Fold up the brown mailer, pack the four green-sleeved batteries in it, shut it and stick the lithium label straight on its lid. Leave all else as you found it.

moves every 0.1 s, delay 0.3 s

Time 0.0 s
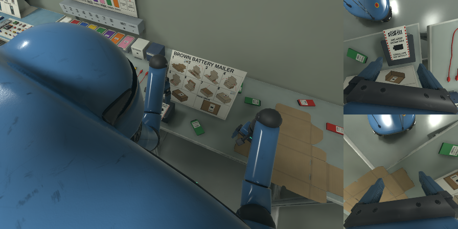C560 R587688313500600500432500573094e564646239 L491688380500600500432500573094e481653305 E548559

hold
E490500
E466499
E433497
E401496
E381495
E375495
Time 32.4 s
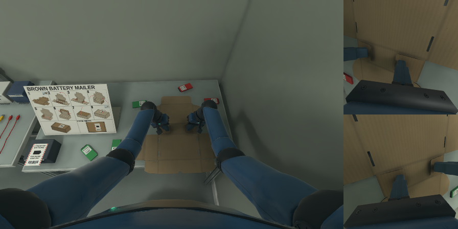C558 R529727361463593498407463497000e556646287 L499727360537593502407538497000e461646285 E500557

R510471494501500498500 L490471493500500502500
R512471484501499496500 L489471485500500504500
R513479474500499495500 L488478474500500506500
R518490465500500494500 L484489464500500507500
R523499459500500493500 L480499458499501507500
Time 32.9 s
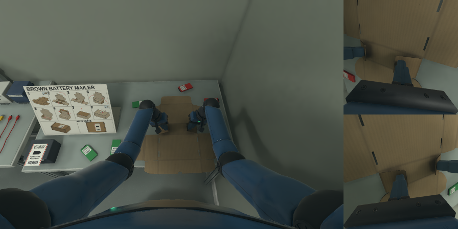C558 R531721359464593499407464497000e557648282 L496721358536593502407536497000e460648280 E500557

R527505458500500492500 L476505457499501507500
R529507459500500492500 L473507458499500507500
R530509459499500493500 L472508458499499508500
R530509460499500493500 L473509458500500508500
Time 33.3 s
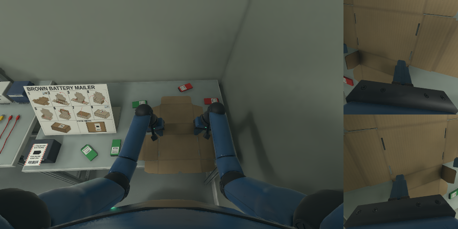C558 R539715346473596500404473496000e558655266 L489715344527596501404527497000e457655265 E500557

R530508459500500492500 L473509458500500507500
R529507459500500492500 L473508459499500507500
R528509462500500492500 L474508461499500507500
R525512468500500492500 L477511466499500507500
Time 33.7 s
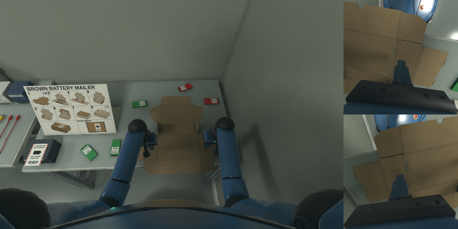C558 R553719328484599500401484496000e560658248 L477719325515599501401515497000e453659246 E500557

R517517479500500493500 L484517478500500507500
R509521489500500495500 L491522489500500506500
R504517496 L497517496
R501509500 L500508500
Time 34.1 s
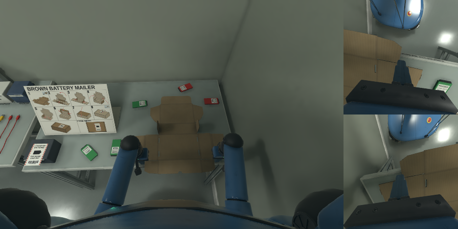C558 R566724310496600500400496496000e558658231 L465724307504600500400504497000e450658228 E500557

L500503501
hold
hold
R493499500 L506500500
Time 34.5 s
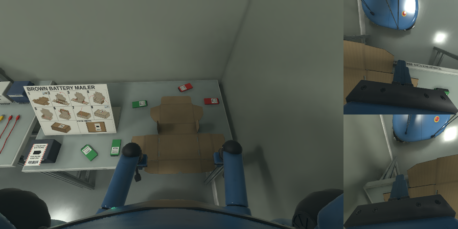C558 R567730308500600500400500496000e558658229 L464730304500600500400500497000e449658227 E500557

R488499500 L511499500
R490500500 L509499500
R495499500 L505499500
R496495500 L504495500
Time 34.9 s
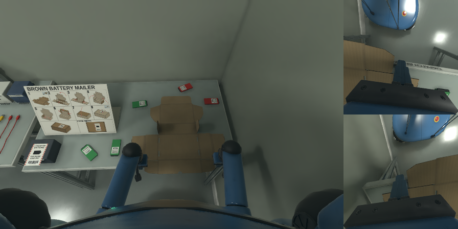C558 R565730308500600500400500496000e559658229 L466730305500600500400500497000e449658228 E500557

R496490500500500501500 L504490500
R494487499 L506486501
R493486499 L507484501
R491484499 L509483501
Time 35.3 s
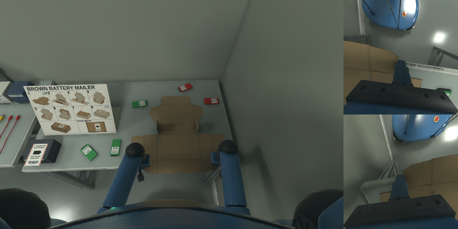C558 R564728308501600500400501496000e559658229 L467729304499600500400499497000e449658227 E500557

R489484499 L511483501
R486485499 L514484501
R484486499 L517485501
R481488499 L519487501
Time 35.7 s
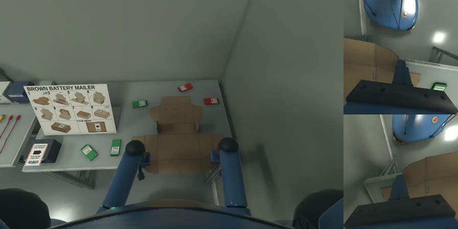C558 R563722308501600501400501496000e559658229 L468722305499600500400499497000e449658228 E500557

R479491499 L521490502
R478494499 L523494502
R477498499499500502500 L524497502500500498500
R476502500499500506500 L525502502500500494500
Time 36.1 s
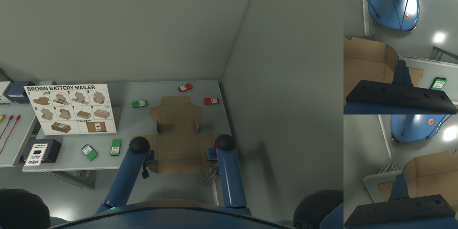C558 R555714308501600501400501496000e560658229 L476714305499600500400499497000e448658231 E500557

R475507500500500510500 L525503502500500490500
R475512499500499513500 L524507502501500487500
R476516499499500515500 L523511502501500485500
R479517500499500516500 L521516501500500484500
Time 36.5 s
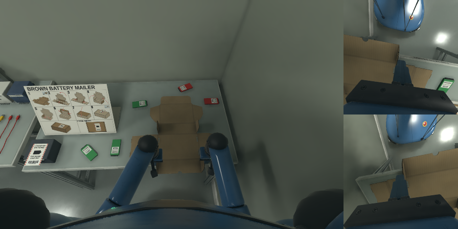C558 R546712308497600500400497497000e561658229 L485713305503600500400503496000e449659233 E500557

R481519500500500516500 L520520500500500484500
R484522499500500513500 L516523500501500488500
R489523499500500508500 L511523500501500492500
R494514500500500504500 L505514500
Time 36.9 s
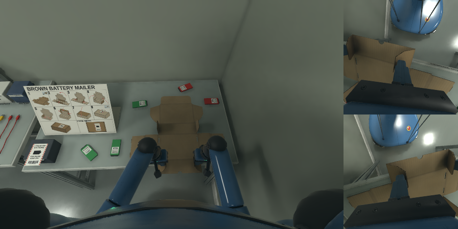C558 R535720307473596499404473497000e561658229 L496720306527596501404527496000e449659232 E500557

R498504500 L501504500500500499500
hold
hold
R502485501501498500540 L499485500501503499540
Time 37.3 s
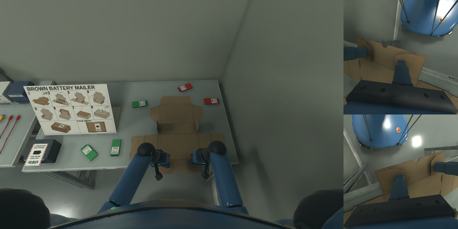C558 R531727307463593499407462497000e560658230 L500727306537593501407537497000e449659232 E500557

R503470502501495499540 L499471501503506499540
R501467503502490498540 L503471503505510499540
R497469505503486497540 L509477505507514499540
R498473508504484496540 L513486508508516498527
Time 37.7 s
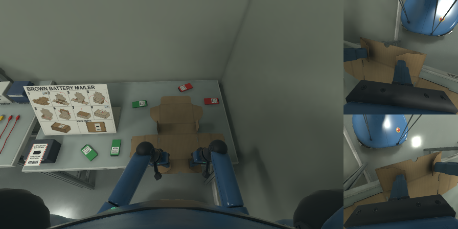C558 R531720307463593498407463493000e560658229 L500721306538592502407538502006e448658231 E500557

R501478510504484496540 L514494511508517498500
R503484511504484497540 L515501514508517499500
R505489512503484497540 L516505516509516499500
R506494510503484496531 L517507516509516498500
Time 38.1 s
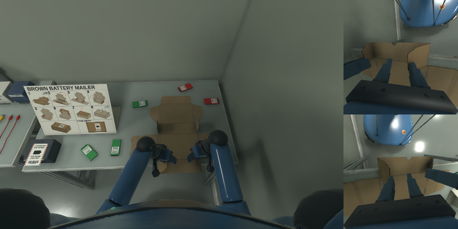C558 R531708311469595496410469470049e560659234 L505714310541591503412538528047e450659234 E500557

R507497507504484496500 L517506516508516498500
R507499503503484496500 L516503515508516498500
R507501500503484496500 L516502513509516499500
R505502496503484497500 L515502513509516499500
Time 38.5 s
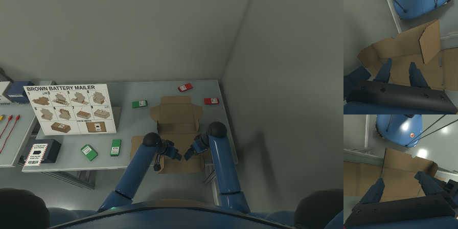C558 R533705315475597494419476446094e559659239 L512717317544590504423535554047e453659242 E500557

R505502494503484497500 L515503513508516499500
R505502494503484497500 L516504513508516498500
R505502495503484496500 L516506514508516498500
R506502496503484496500 L516505515509516499500
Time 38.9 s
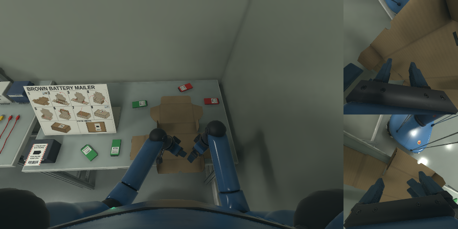C558 R536706314482598494434483427094e559659239 L519718323546589505440527575047e457658249 E500557

R507502497503485497500 L517504515509516499500
R506502497502485497500 L516503514509516498500
R506502496502484497500 L514502511509516498500
R506501494503484497500 L511503508508515499500
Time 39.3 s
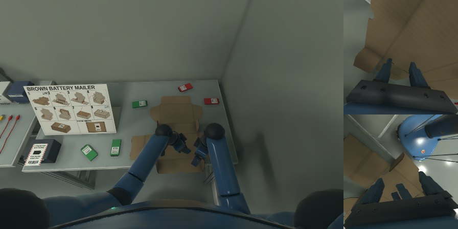C558 R539707312489599495454490412094e560659237 L527720329549587504462517591047e461656257 E500557

R505500494503484497500 L507506505508515499500
R505500494503484497500 L503510502508514499500
R505501494503484497500 L501514500506511499500
R506501495503484497500 L500512500503506500500
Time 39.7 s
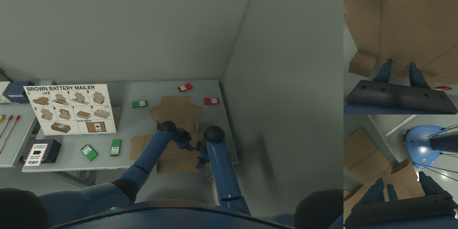C558 R541707310494600497477495403094e560659234 L532722333552585503486506599047e464655263 E500557

R506501496502485497500 L499508500
R504500498501491498500 L500504500
hold
hold
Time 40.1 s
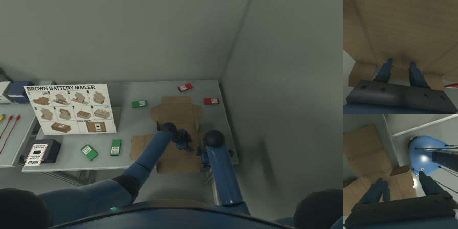C558 R544708308499600500501500400094e561658230 L532727334553585502497500600047e465654265 E500557

hold
R500513502 L500503500
R500526503 L500504500
R500530503 L500506500
R500527504 L500508500
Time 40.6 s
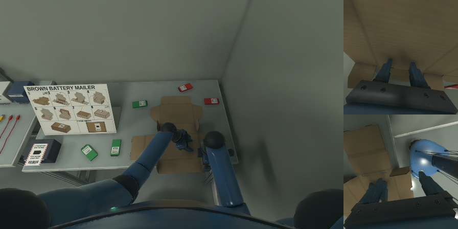C558 R544708308500600500504500400094e562658230 L532728334553585502497500600047e466654265 E500557

R500519508
R500509512500499500500
R500499512
R500492510500500500500
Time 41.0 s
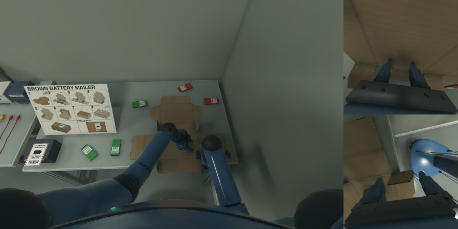C558 R544721310500600500504500400094e561659233 L532728335553585502497500600047e466654267 E500557

R500489511
R500489513
R500489517
R500490520
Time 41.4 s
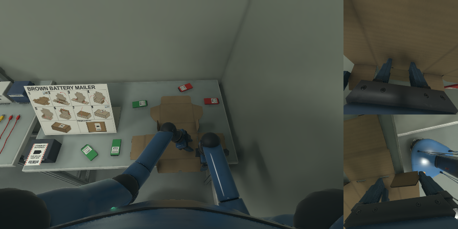C558 R544720313500600499504499400094e560659237 L532728335553585502497500600047e466654267 E500557

R500491522
R500492523
R499495523
R499498523
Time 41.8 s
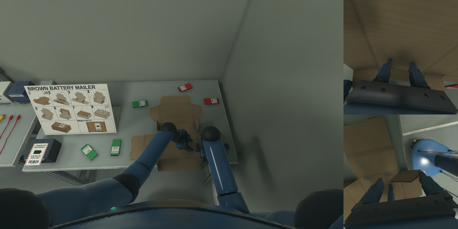C558 R544715319500600498504498400094e559659243 L532728335553585502497500600047e466654267 E500557

R500501524
R500504524
R500508525
R500511525
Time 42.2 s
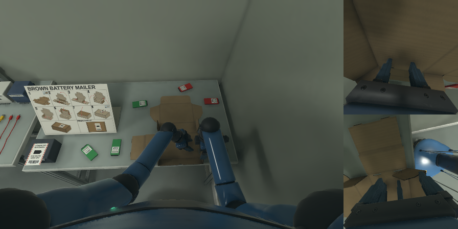C558 R544712327500600498504498400094e558658251 L532728335553585502497500600047e466654267 E500557

R500511516 L500508499
hold
R501507501
hold
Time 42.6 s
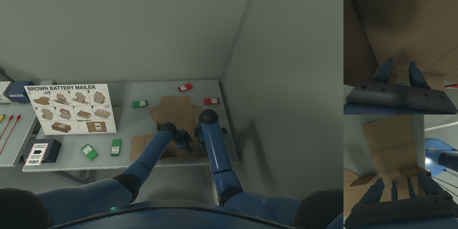C558 R543712336500600498504498400094e557657258 L532728335553585502497500600047e466654267 E500557

L500505499
L500487499500499500500
R501506501502499500500 L500466499
L501453494500499500500
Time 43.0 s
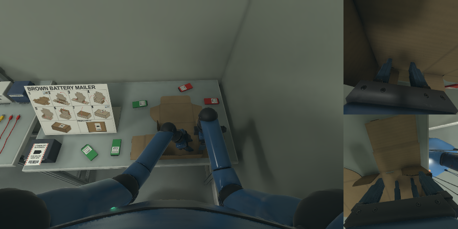C558 R543712337500600499504499400094e557657260 L532728335553585502497500600047e466654267 E500557

L501453483
L502467468
L503485459
L502504467
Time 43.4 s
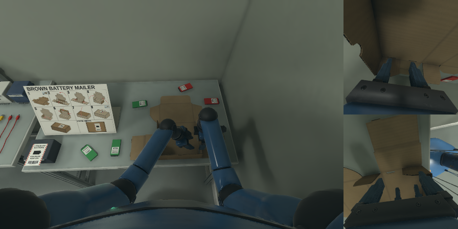C558 R543713337500600499505499400094e556657258 L532712331553585503495500600047e463656258 E500557

L501517482
L501524494
R501506500 L501524499
L501515500
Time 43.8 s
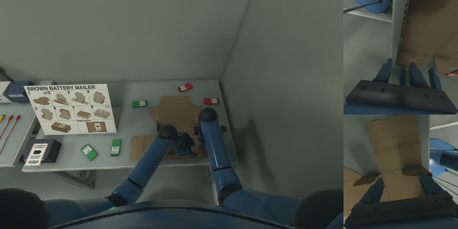C558 R543712337500600499505499400094e556657259 L533708318553585503495499600047e458658249 E500557

L500505500
hold
L500500500500500501460
L501500501500500501460
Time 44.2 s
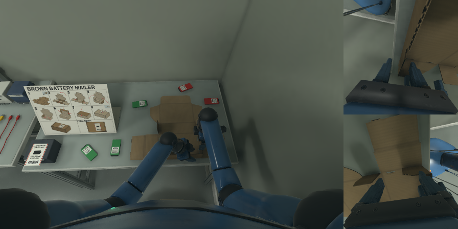C558 R543713337500600499505499400094e556657259 L533716316553585503495500600047e458658248 E500557

L501500501500500500460
hold
L500500500500500500460
L500500500500500500469
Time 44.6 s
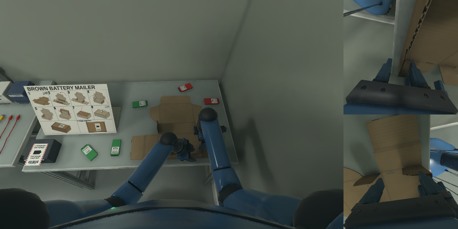C558 R543713337500600499505499400094e556657259 L533716317553585503495500600047e458658249 E500557

hold
hold
R501503499
R501493500
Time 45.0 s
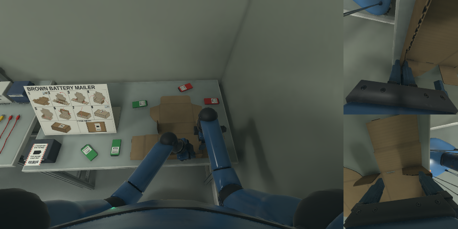C558 R543713337500600499505499400094e556657259 L533716316553585503495500600007e458658249 E500557

R501482499
R501481484
R501489474 L500500500
R499496500
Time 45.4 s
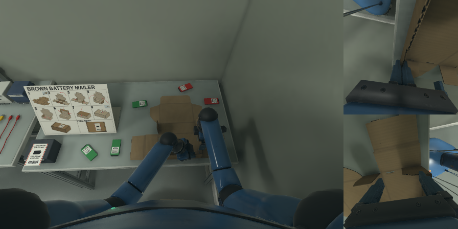C558 R543711337500600499505499400094e556657258 L533716316553585503495500600006e458658248 E500557

R498499535
R498500552 L500503501
R498501555 L500506502
R497504553 L500507502
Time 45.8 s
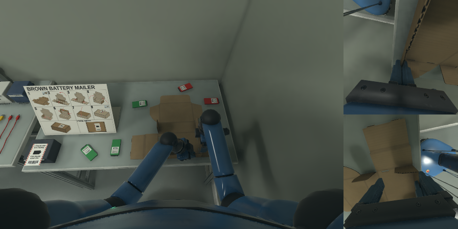C558 R543706336500600501505501400094e556657261 L533716317553585503495499600006e458658249 E500557

R498506547 L500509500
R499504528
R500501510
hold
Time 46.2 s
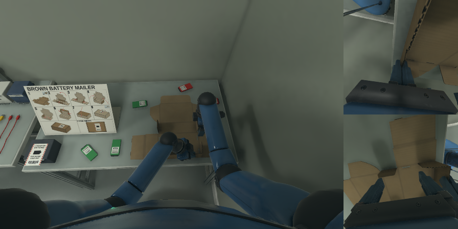C558 R542707358500600500505500400094e554648282 L533717317553585503495500600006e458658249 E500557

L500508500
hold
hold
R501502502
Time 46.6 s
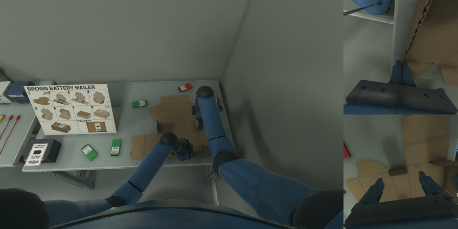C558 R542707363500600500505500400094e553647284 L533717317553585503495499600006e458658249 E500557

R501503503
hold
hold
R501513502
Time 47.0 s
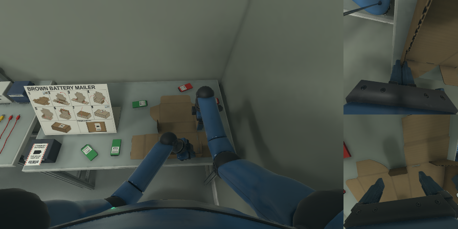C558 R542708364500600501505501400094e553647285 L533717317553585503495499600006e458658249 E500557

R501526502
R501530502
R501528502
R501519497
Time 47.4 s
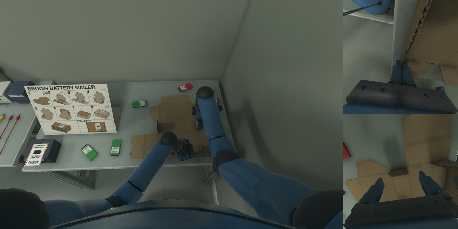C558 R542712364500600500505500400094e553647286 L533717317553585503495499600006e458658250 E500557

R500509491
R500500490
R501493491
R501492489
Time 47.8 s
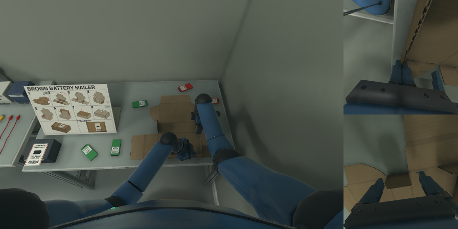C558 R542722362500600500505500400094e553647284 L533717317553585503495499600006e458658249 E500557

R501492487498500500500
R501492483
R501493481497500500500
R502494479495500500500
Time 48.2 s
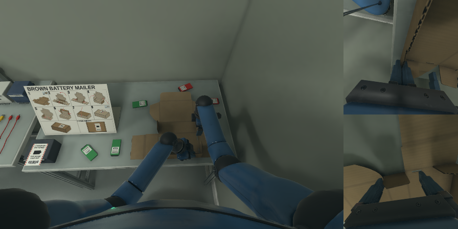C558 R542718359500600502505502400094e554650279 L533717317553585503495499600006e458658249 E500557

R502494479494500500500
R501496478494500500500
R501498477494500500500
R502501476494500500500
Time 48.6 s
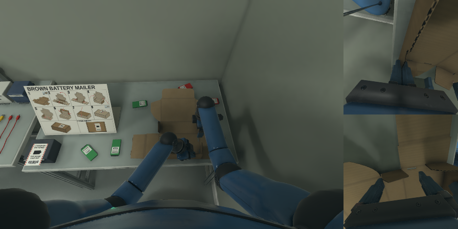C558 R543713354500600501505501400094e555652274 L533717317553585503495500600006e458658249 E500557

R502504477494500500500
R501508478
R501511480
R502513484
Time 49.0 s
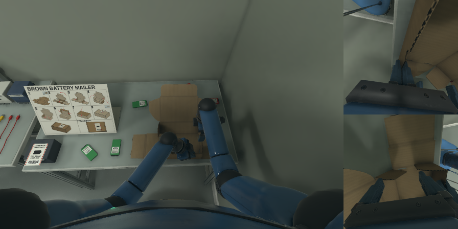C558 R543710346500600498505498400094e555654268 L533717317553585503495500600006e458658250 E500557

R502514487
R501515491498500500500
R501515495502500501500
R501513497500500501500
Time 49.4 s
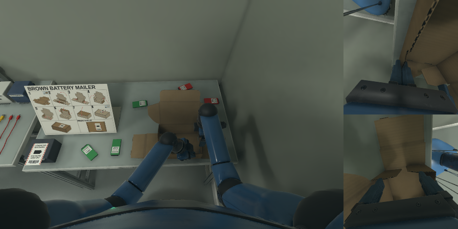C558 R544711340501600498505498400094e556656263 L533717318553585503495499600006e459658251 E500557

hold
hold
R501511495
R501511490 L501506501499500500522
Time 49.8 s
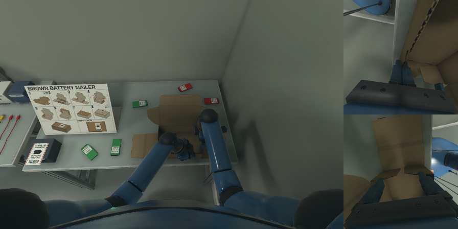C558 R544712339500600504505504400094e557657258 L533717318553585503495499600006e458658251 E500557

L501502500499502500500
R500510492 L501497500500503500500
L501496501
L500496500500501500500
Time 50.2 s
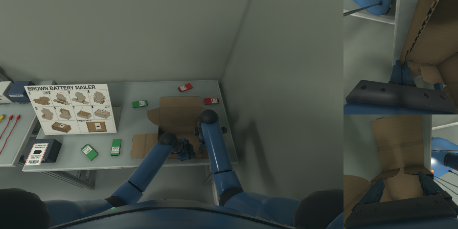C558 R544712337500600504505504400092e557657257 L533717317553585503495500600006e458658250 E500557

L497494500500501500500
R501510496499500501493 L494489501
L487481501499498501500
L481475502498495502500
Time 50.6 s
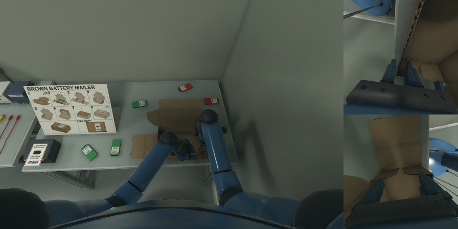C558 R543712336501600501505501400093e557657256 L533716316553585501498500600028e458658249 E500557

L479478502496490503500
L478484503494486505500
R500509497 L475491504494485505500
L471497506494484505472
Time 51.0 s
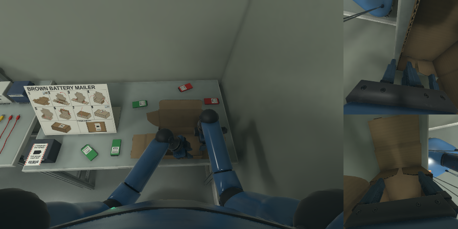C558 R544712335500600500505500400086e557657257 L526706316551586502493502600028e455659246 E500557

L467502507494484506500
L464504508495484506500
L463506509495484506500
L463506509495484506500
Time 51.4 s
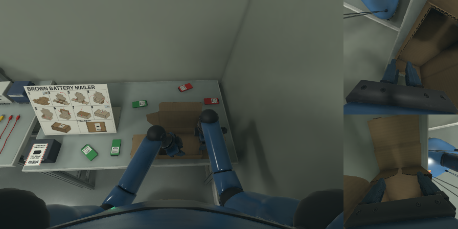C558 R543712335500600500505500400086e557657257 L514703318544590506469509594028e453659243 E500557

L464506510495484506500
L465505510495484506500
L466505509496484506500
L467506508496484506500
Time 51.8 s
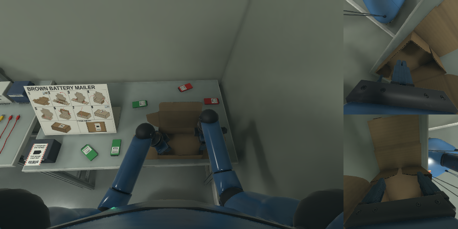C558 R544712335500600500505500400086e557657257 L497705321534594508445513583000e452659241 E500557

L468508507495484505500
L467509508496484505500
L465510509496484506500
L463511509496484506500
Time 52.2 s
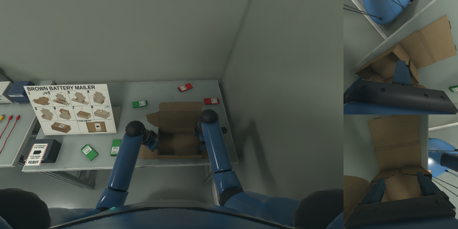C558 R544712335500600500505500400086e557657257 L482707325524597509426513566000e452659242 E500557

L461510509496483505500
L461510510497483505500
L463511511497484506500
L466513510496484506500
